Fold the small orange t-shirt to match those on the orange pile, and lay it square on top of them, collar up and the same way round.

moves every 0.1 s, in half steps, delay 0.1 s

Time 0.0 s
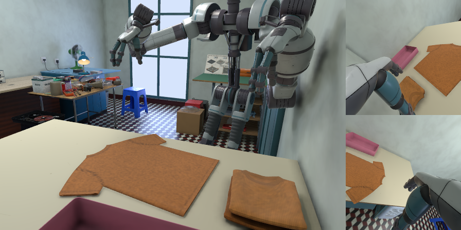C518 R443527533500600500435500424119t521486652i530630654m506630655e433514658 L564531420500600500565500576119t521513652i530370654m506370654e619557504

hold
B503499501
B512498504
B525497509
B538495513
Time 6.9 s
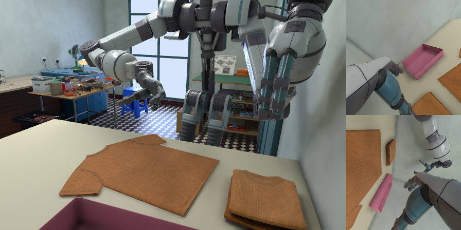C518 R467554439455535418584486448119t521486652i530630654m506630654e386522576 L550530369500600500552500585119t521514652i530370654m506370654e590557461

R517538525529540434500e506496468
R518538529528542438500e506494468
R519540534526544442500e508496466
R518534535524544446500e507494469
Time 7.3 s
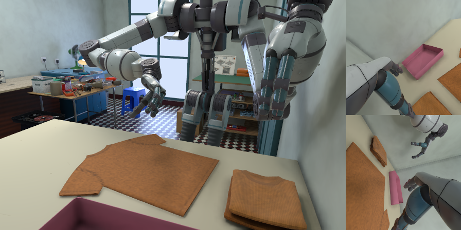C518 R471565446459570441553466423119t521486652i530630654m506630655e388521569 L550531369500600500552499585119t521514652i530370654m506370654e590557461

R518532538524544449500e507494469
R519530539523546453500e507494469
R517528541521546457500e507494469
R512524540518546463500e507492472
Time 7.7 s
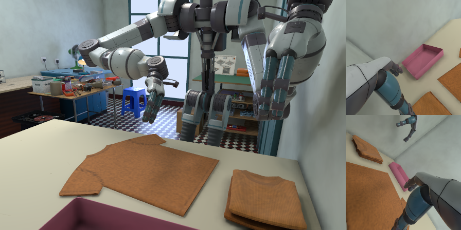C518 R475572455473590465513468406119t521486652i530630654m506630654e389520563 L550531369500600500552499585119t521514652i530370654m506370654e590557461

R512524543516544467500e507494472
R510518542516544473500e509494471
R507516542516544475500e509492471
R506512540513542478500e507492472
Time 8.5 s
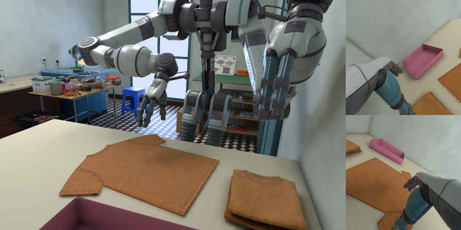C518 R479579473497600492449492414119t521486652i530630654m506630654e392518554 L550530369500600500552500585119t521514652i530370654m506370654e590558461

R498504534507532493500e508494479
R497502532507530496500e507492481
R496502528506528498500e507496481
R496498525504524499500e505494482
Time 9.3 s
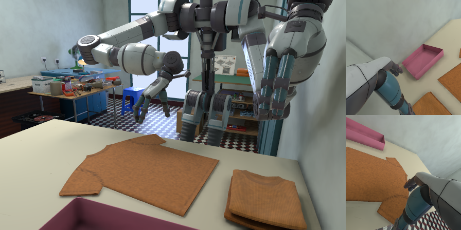C518 R477580485501600499420500440119t521486652i530630654m506630654e394516548 L551530369500600500552500585119t521514652i530370654m506370654e590557461

R495498512501512501500e503498492
R497498511503510500500e503498492
R497500508501506501500e502498493
R498498504501504501500e503498495
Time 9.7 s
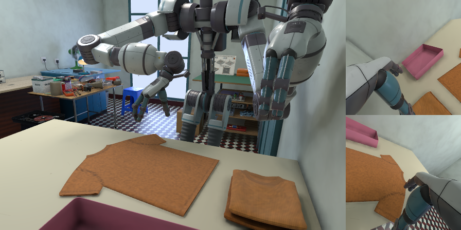C518 R477580488501600500415500447119t521486652i530630654m506630654e394515546 L550531369500600500552500585119t521514652i530370654m506370654e590558461

hold
hold
hold
hold
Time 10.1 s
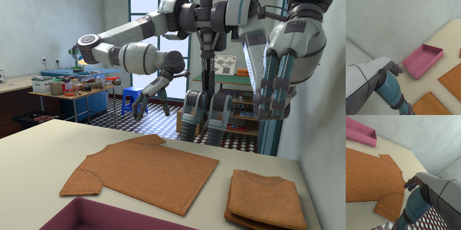C518 R476579488500600500415500448119t521486652i530630654m506630654e395515546 L551531369500600500552500585119t521514652i530370654m506370654e590557461

hold
R500502500t500503501i500497501m500497500e499492496 L496504514t500497501i500503501m500503500
Rt500506501i500494501m500493500e499484490 L493510525t500494501i500506501m500507500
R500504500t500509501i500491501m500490500e498478486 L489514536t500491501i500509501m500510500
Rt500510500i500490500m500489500e499478487 L489514539500498500500t500490500i500510500m500511500
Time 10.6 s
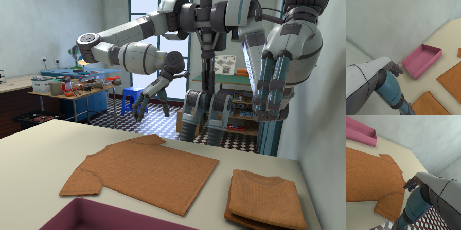C518 R476580488500600500415500448114t522491653i530624655m506626654e394514545 L550532372500600500552500585113t522509653i530376655m506375654e590559462

R500504500t500510500i500490500m500489500 L488516543t500490500i500510500m500511500
R500504500t500511500i500490500m500489500 L486518545t500489500i500510500m500511500
R500506500t500511500i500490500m500489500 L486524547t500489500i500510500m500511500
R500506500t500511500i500489500m500489500 L486524550500498500500t500489500i500511500m500511500
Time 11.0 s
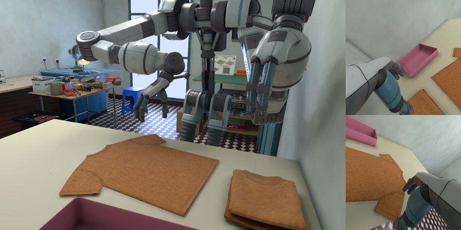C518 R477581488500600500415500448087t522504653i530611655m506611654e394511543 L547535381500600500551500586087t522496653i530389655m506389654e590564468

R500506500t500511500i500489500m500489500 L484524551t500489500i500511500m500511500
R500506500t500511500i500489500m500489500 L486528553t500489500i500511500m500511500
R500506500t500510500i500489500m500489500 L486528553503498500500t500490500i500511500m500511500
R500506500t500509500i500489500m500489500 L486532553t500491500i500511500m500511500
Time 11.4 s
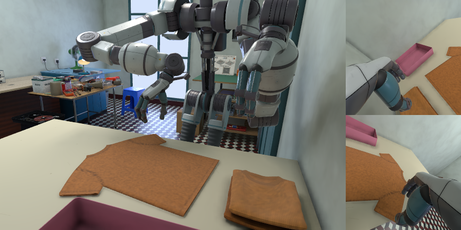C518 R476582488500600500415500448060t522517653i530598655m506598655e395512543 L544540391500600499550500586060t522483653i530402655m506403655e590570477

R500506500t500509500i500489500m500489500 L484534554500498500500t500491500i500507500m500510500
R500506500t500509500i500494500m500495500 L487536554t500491500i500506500m500505500
R501508501t500499500i500498500m500499500 L487536554500498500500t500499500m500501500
R501508501t500507499i500493499m500496499 L487538552t501489498i500512498m500505499
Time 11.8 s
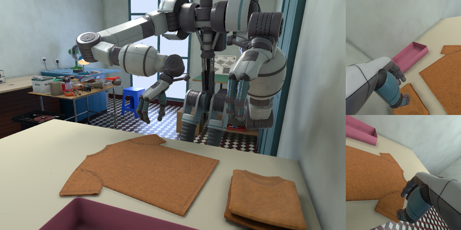C518 R476583488500600500415500448038t522528653i530586655m506587655e395513544 L541547402500600499549501587039t522472653i530412655m506413655e590577487

R501508499t499500500i500499500m500498500 L487540552t500499500i500502500m500502500
R501506499t500504500 L490540549i500501500m500501500e499526559
R500506500t500507499i500497499m500498500 L489542548500498500500t499502501i500496501e501526561
R500506500t500502500i500501500m500501500e500498497 L490542546i500498500e529518554
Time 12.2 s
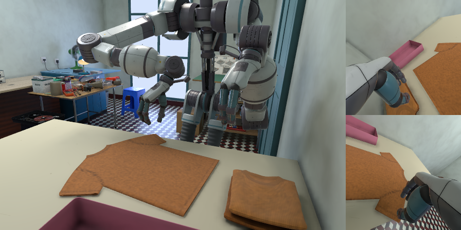C518 R477585488500600500415500448034t521530653i530585655m506585654e395513544 L539555413500600499548501588034t522470653i530417655m506415654e591582499

R500508500m500501500e500498497 L490546546501498499500e554512548
R501506499 L493544544e547510549
R501508501 L493550544
R499508501t500499500 L492548542501498501500
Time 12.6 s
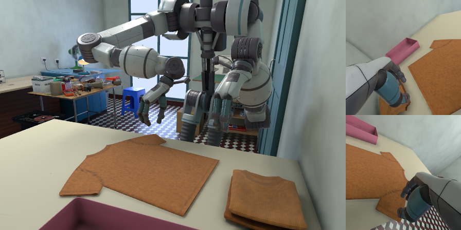C518 R477586488500600500415500448033t521532653i530585655m506585654e395513543 L537564422501600500547500588034t521469653i530415655m506415654e598586510

R497506500 L491546538
R500506500 L492546536
R501506499 L495546534e535504549
R501506499 L495546531e556496536
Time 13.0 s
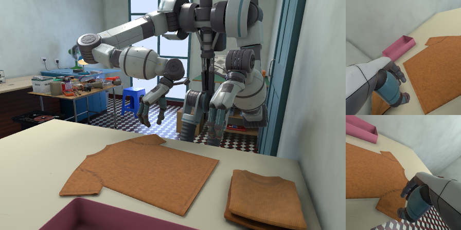C518 R477588488500600500415500448034t521531653i530585655m506585654e395514544 L535574430500600500546500589034t521469653i530415655m506415654e601588522

L498544528500498500500e550496536
R500504500 L497542527
R500504500 L496540525
R500506500 L496538522
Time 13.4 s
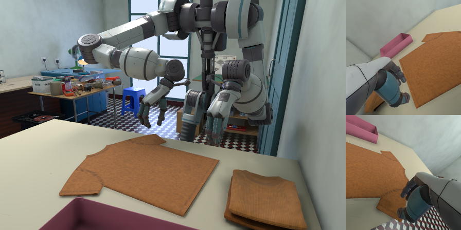C518 R477589488500600500415500448034t521531653i530585655m506585654e396515544 L535583436500600500545500589034t521469653i530415655m506415654e609588530

L498532518
R500504500 L498528515
L500518508
hold
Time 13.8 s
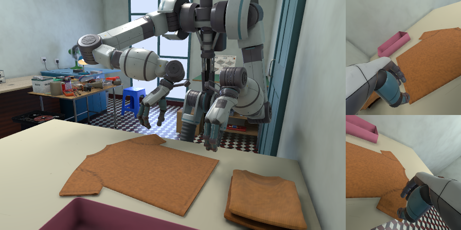C518 R477589488500600500415500448034t521531653i530585655m506585654e396515544 L534589439500600500545500589034t521469653i530415655m506415654e611588537

R500500500
hold
hold
R500508500 L500508500
R500518500 L500516500
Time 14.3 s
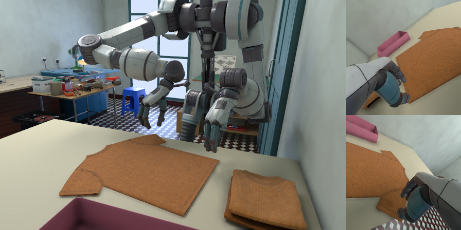C518 R477589488500600500415500448034t521531653i530585655m506585654e396515544 L534590439500600500545500589034t521469653i530415655m506415654e612588539

R500526500 L500526500500498500500
R500528497e504508499 L499528499
R500530497e504508499 L500530500
R499530499e504510502 L500528500
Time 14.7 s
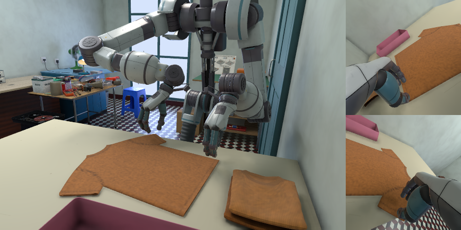C518 R477595488500600500415500448034t521531653i530585655m506585654e397517544 L534595439500600500544500590034t521469653i530415655m506415654e612588541

R500528500e503512503 L500528500
R499520499 L499522501
R499512499 L500512500
L500504500
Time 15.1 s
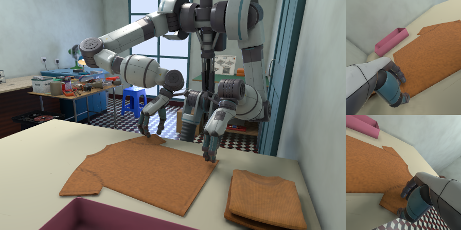C518 R477600487500600500415500448034t521531653i530585655m506585654e397519544 L534600439500600500545500590034t521469653i530415655m506415654e613588544

hold
R501500501
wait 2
L500502500
R500504500 L500504500
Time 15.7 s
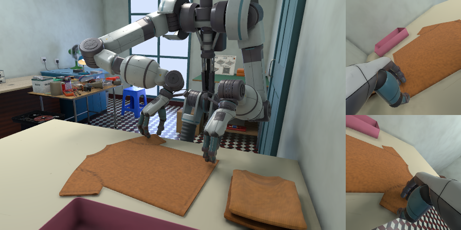C518 R477600488500600500415500448034t521531653i530585655m506585654e397520544 L534600439500600500545500590034t521469653i530415655m506415654e613588544

R500506500 L500506500
R500506500 L500506500
R500506500 L500506500
R500506500 L500506500
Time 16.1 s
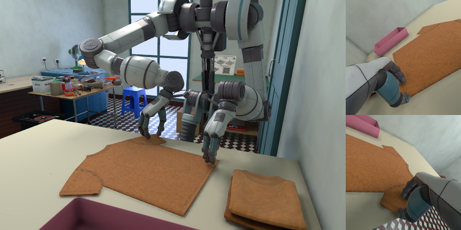C518 R477601488500600500415500448034t521531653i530585655m506585654e398520545 L534601439500600500545500590034t521469653i530415655m506415654e613588544

R500506500 L500508500
R500504500 L500508500
R500506500 L500508500
R500506500 L500506500
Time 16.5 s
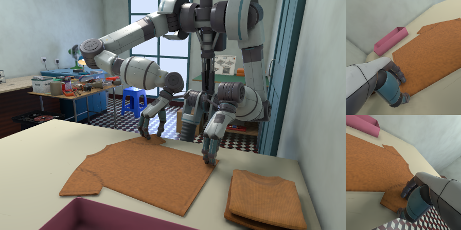C518 R477602488500600500415500448034t521531653i530585655m506585654e398521545 L534602439500600500545500590034t521469653i530415655m506415654e613588545

R500506500 L500506500
L500506500
L500508500
R499506499499500501500
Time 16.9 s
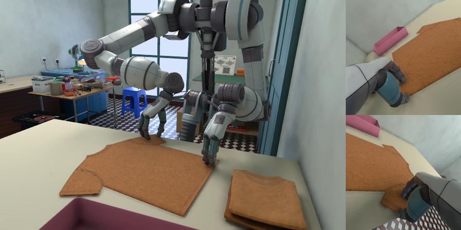C518 R477602488500600500415500448034t521531653i530585655m506586654e398521545 L534603439500600500545500590034t521469653i530415654m506415654e613588545

Rt500499501
Rm500499500
Rt501499501
Rt501500500i500499500 Lt500499500
R497504497t501507499i500495499m500498500 L500506497t500493499i500503500m500502500
R495504497t502515497i500489498m500495499 L499504496t501484496i500509498m500504499
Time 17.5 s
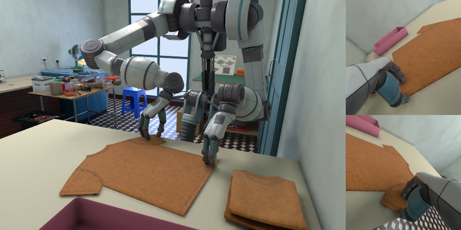C518 R477602488500600500415500448033t521532653i530585655m506585654e398521545 L534603439500600499544501590034t521469653i530415654m506415654e613588546

Rt503524493i500484495m500492497 L498504494t502474493i500516496m500508498
R495502497t503530489i500481493m500489496 L498504494t504469488i500521493m500511496
R495502497t502521492i500486495 Lt503478491m500509497
R495500497t501515495i500489497m500494499 L499502496t502485494i500512496m500507498
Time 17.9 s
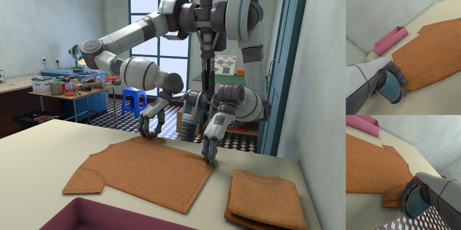C518 R476603487500600500415500448001t523552648i530571651m506577652e398521545 L534603438500600500544500590001t523446647i530428651m506422652e613588545

R496502498t502513495 L499504496t501487495m500504500
R497504497t502514495i499486496m500496500 L499504496t502485494i499514496m500504500
R497506497t502509497i499489497 L497504497t501486494m500504500
R497506497m500497500 L498506494t501485494i499515495
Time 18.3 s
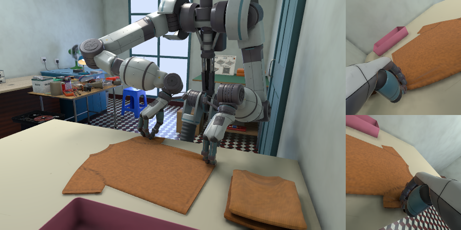C518 R475603487500600499415499448000t522558647i530569652m506571651e397521546 L534603438500600500545500590000t523445648i530428652m506429651e612588544

R495506497t502507498i499490497 L498508494t501486495i499514496
Rt503509497i499489496m500497500 L498506494t502482493i499516494m500503499
R495506497t503509497 L498506494m500504499
R495506497t504518492i500483493m500494498 L498508491t503478490i500519492m500505499
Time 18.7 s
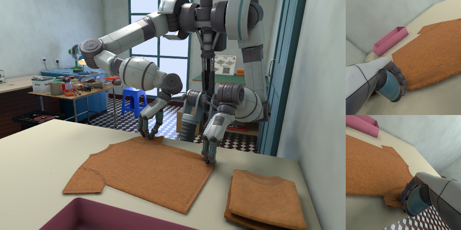C518 R475603486500600499415499448000t521557648i529568653m506569651e397520546 L533603437500600500545500590000t522445649i529429653m506432651e612588543

R492506497t505520491i500482492 L498508491t503477490i500520492
R493506495t505521490i499481492m501494498 L498506494t503476489m501504499
Li500521492m501504499
Rt505521490 Lt504475488i500522491m501505498
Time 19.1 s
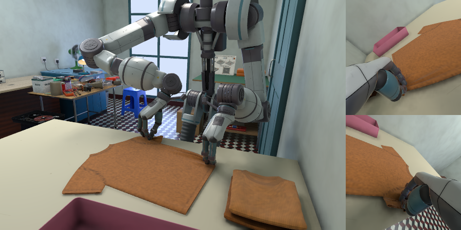C518 R474603486500600499415499448000t521558648i530568653m506565651e397520546 L533603436500600500545500590000t522445649i529429653m506434651e611588542

R497506500i500480491m500495498
Rt506522490 L499506499i499522491m500506498
Ri502479491
Lt504474488
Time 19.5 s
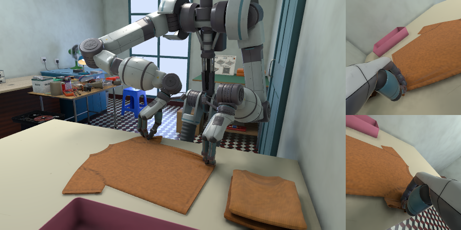C518 R474603485500600499415499448000t518557648i525568653m506565651e397520546 L533603436500600500545500590000t522445650i528430654m506434651e611588542

Li500522490m500506497
Rt506522489m501494497 Lt504473487
R499506499i500478490 Lt504473487i499523490
Lt503473487m501506497
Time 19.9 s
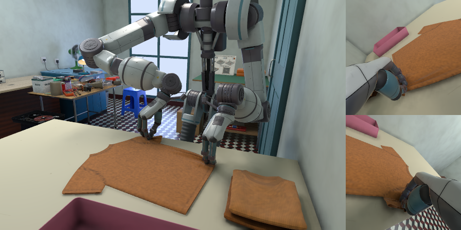C518 R474603486500600499415499448000t520559648i529568653m506565651e397520546 L533603436500600500544500590000t523445650i531430654m506435652e611588542

hold
hold
Li503523490
Lt506473487
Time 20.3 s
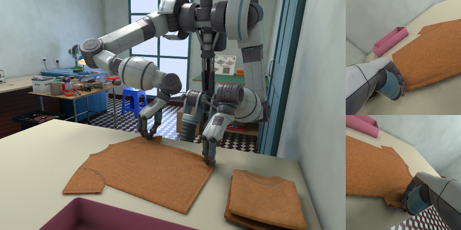C518 R474603485500600499415499448000t519558648i526569653m506565652e397520546 L532603436500600500545500590000t520444650i526430654m506435652e611588542

R497500500501498499500 L500504497501500499500
R496492496504496496500 L499502499503500497500m500506497
R493482493506492495500 L499496499506500498500i499521490
R492472488505490493500 L497492497506500498500
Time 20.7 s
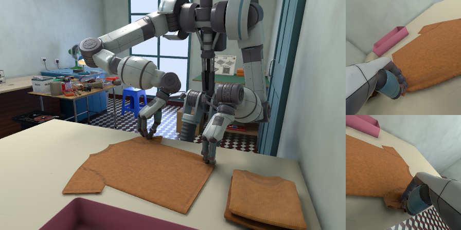C518 R473602485501600501416501446000t519558648i526569654m506565652e396519547 L533603436501600501544499590000t521441649i530433654m506436652e611589541

R492468485506488492500 L498490494507500496500
R491468481508486491500e480458507 L498488494507500496500
R489470478508486491500 L498488494507500496500
R489468475508486491500t502489505i504501501m499504503 L495488494507500496500
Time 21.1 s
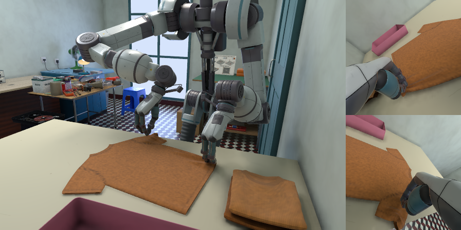C518 R472595482506600506421508439000t519558648i526569654m506565652e392513549 L532601435503600506544494589000t520441649i530433654m506436652e609589537

R491480484505490493500t502493505i504498501m499500503 L497494497507500496500
Rt502494504i503497501 L499496499
Ri501495500m500497500
Rt502511497i500492497m501496498
